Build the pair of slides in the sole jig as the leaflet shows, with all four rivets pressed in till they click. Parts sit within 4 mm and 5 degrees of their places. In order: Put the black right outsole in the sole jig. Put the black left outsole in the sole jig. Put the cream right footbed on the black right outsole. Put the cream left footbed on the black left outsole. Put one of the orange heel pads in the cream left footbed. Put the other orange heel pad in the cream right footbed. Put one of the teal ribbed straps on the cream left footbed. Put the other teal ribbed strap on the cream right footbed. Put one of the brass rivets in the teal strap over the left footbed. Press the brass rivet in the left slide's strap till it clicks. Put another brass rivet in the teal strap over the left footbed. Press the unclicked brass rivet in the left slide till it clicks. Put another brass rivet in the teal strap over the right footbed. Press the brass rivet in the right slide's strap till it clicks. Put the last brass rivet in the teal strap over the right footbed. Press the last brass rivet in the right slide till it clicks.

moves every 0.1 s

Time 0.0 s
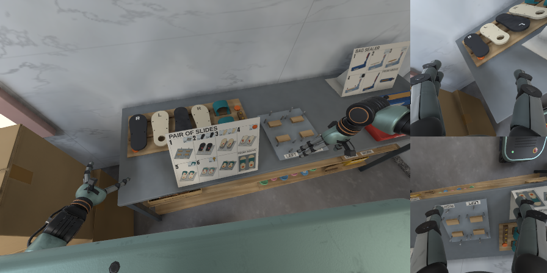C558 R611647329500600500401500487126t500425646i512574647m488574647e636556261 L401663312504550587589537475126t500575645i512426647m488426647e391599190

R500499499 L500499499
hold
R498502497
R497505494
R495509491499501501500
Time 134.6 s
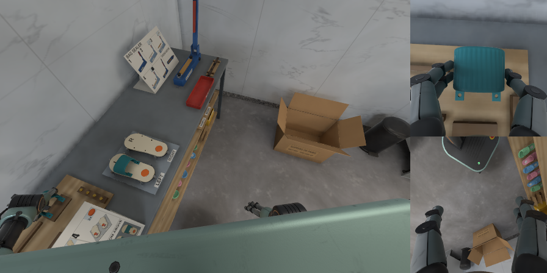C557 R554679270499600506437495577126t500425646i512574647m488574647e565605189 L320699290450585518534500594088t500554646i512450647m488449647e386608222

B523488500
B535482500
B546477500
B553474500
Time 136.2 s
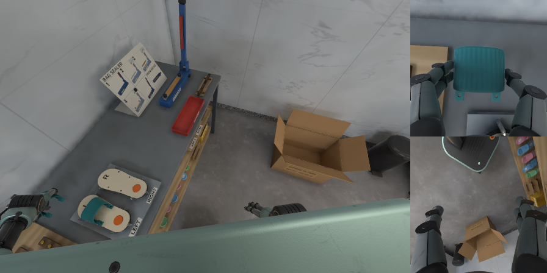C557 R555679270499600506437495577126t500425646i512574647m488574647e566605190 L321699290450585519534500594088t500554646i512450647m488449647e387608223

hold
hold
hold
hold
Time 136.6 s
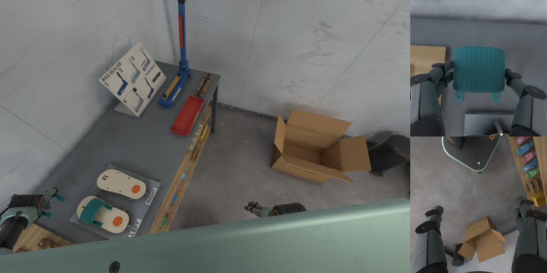C558 R554680269499600506437495577126t500425646i512574647m488574647e565605189 L320699290450585518534500594088t500554646i512450647m488449647e386608221

hold
hold
L514491505
L528484511
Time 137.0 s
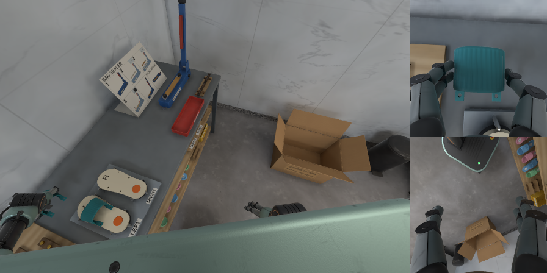C557 R554679270499600506437495577126t500425646i512574647m488574647e566605189 L324697291450585519534500594088t500554646i512450647m488449647e386608221

L539480514
L545480516
L550482518
L550486519
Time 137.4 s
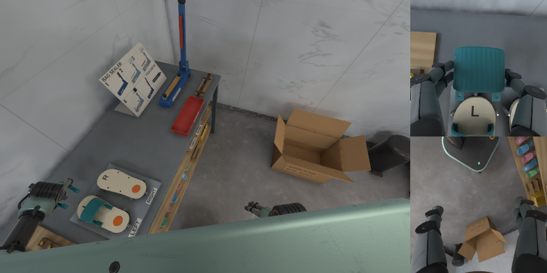C557 R554680270499600506437495577126t500425646i512574647m488574647e565605189 L340690297450584519534500594088t500554646i512450647m488449647e389609216

L550489519
L551491520501500500500
L551495520
L552498520
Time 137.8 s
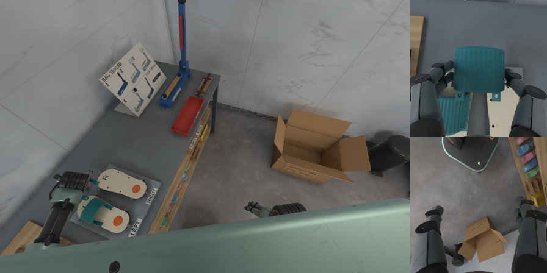C557 R554679270499600506437495577126t500425646i512574647m488574647e565605189 L361687305450584519534499594088t500554646i512450647m488449647e402618218

L551500519500500501500
L551504519
L548508518
L543511516
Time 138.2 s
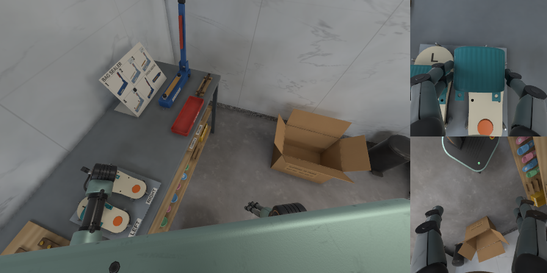C557 R554680270499600506437495577126t500425646i512574647m488574647e565605189 L384689314449584519534500594088t500554646i512450647m488449647e422627225

L529512510
L515511506501500500500
L505510502
L501508499
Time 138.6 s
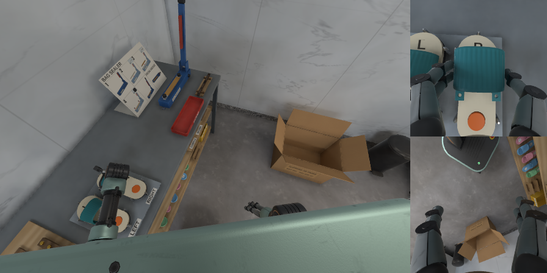C558 R554680269499600506437495577126t500425646i512574647m488574647e565605189 L390694317449584519534499594088t500554646i512450647m488449647e430629228

L500504499
L500501499
hold
hold
hold
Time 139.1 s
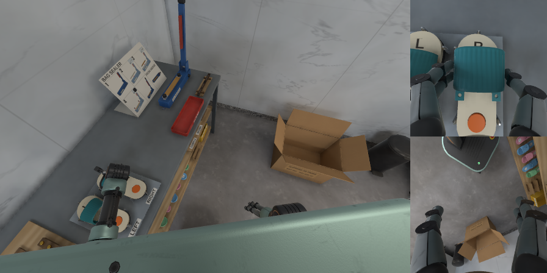C558 R554680270499600506437495577126t500425646i512574647m488574647e565605189 L390695317449584519534499594088t500554646i512450647m488449647e431629228

hold
L499500499
hold
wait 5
L500503500
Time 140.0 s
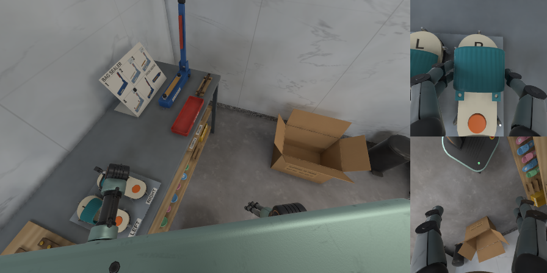C558 R554680270499600506437495577126t500425646i512574647m488574647e565605189 L390695316449584519534499594088t500554646i512450647m488449647e430629228

L500507501
L501509501499500500500
L501508500
L500507500
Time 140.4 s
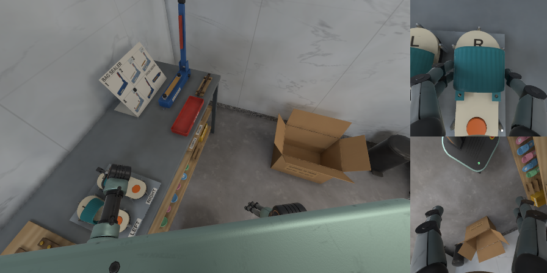C558 R554680269499600506437495577126t500425646i512574647m488574647e565605189 L390699317449584519534500594088t500554646i512450647m488449647e431629230

L500507499
hold
L501501499
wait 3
Lt500494500i500506500m500506500
Lt500499500i500500501m500500501
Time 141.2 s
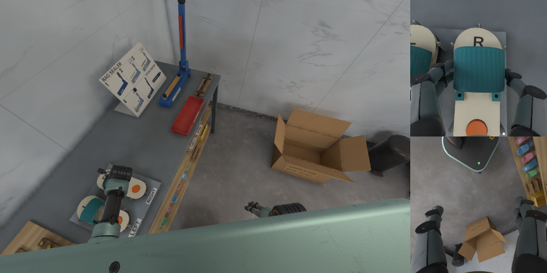C558 R554680270499600506437495577126t500425646i512574647m488574647e565605189 L390701317449584519534500594088t500554646i512450647m488449647e431629231

Lt500501500i500498500m500498500
Lt500502500i500497500m500497500
Lt500504500i500497500m500497500
Lt500507500i500493500m500493500
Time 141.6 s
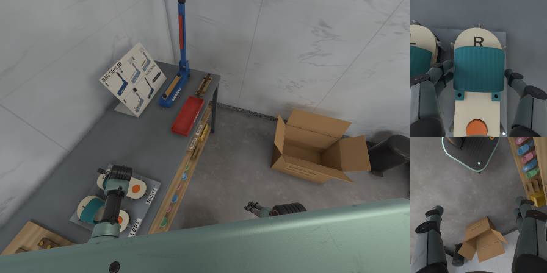C558 R554680270499600506437495577126t500425646i512574647m488574647e565605189 L390701317449584519534500594095t500558646i512446647m488445647e431629231

Lt500505500m500494500
hold
Lt500500499
hold
L500493499
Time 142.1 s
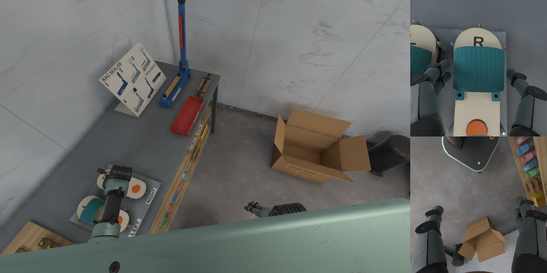C558 R554680270499600506437495577126t500425646i512574647m488574647e565605189 L390701317449584519534500594103t500561645i512441647m488440647e431629231

L500480500
L498471499t500490500i500507499m500507499
L495469498500500499500t500487500i500510499m500511499
L484474493499499497500i500511500m500511500
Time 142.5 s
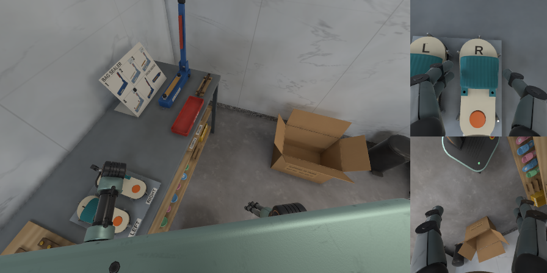C557 R554680270499600506437495577126t500425646i512574647m488574647e565605189 L388689316450584519534499594086t500551645i512448646m488448646e429628228

L469482486498498495500t500494500i500512500m500512500
L458489477498498493500t500496500i500513500m500513500
L456495469498498491500t500496500i500512500m500512500
L460499462497498490500t500494500i500512500m500512500
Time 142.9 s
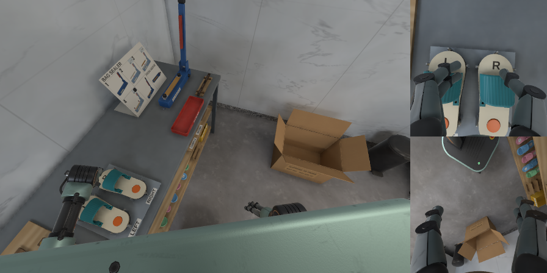C558 R554680269499600506437495577126t500425646i512574647m488574647e565605189 L372686305459590515531499595067t500546645i512462647m488462647e408622220

L466501459497498490500t500492500i500512500m500512500
L471503457497498490500t500491500i500512500m500512500
L473505455497497490500t500488500i500512500m500512500
L476507454497497490500t500488500i500512500m500512500
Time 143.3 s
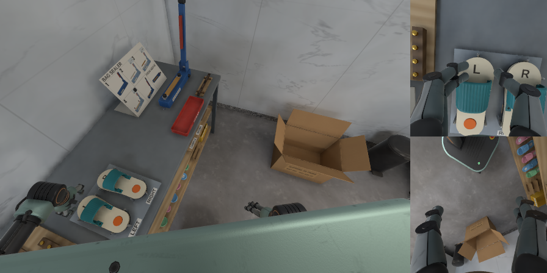C557 R554680270499600506437495577126t500425646i512574647m488574647e565605189 L359688287472595509528499596041t500534645i512476647m488476647e386605210

L479508453497498490500t500488500i500505500m500505500
L482509452497498490500t500488500i500505500m500505500
L485510451497498490500t500494500i500501500m500501500
L489511450497498490500t500498499i500505499m500505499
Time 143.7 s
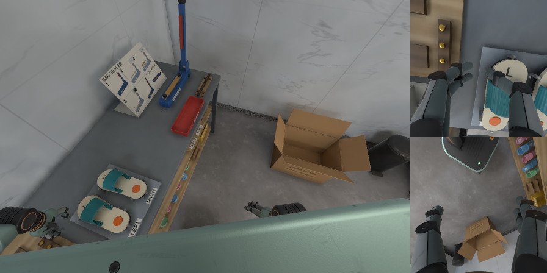C557 R554679270499600506437495577126t500425646i512574647m488574647e566605189 L352692267485599505525499597024t500523645i512482647m488482647e373585204

L495512450497498491500t500497500i500501500m500502500
L501513451497497491500t500497499i500502499m500502499
L508513455497498492500t500492498i500505498m500504498
L511511466498499494500t500501500i500500501m500500501
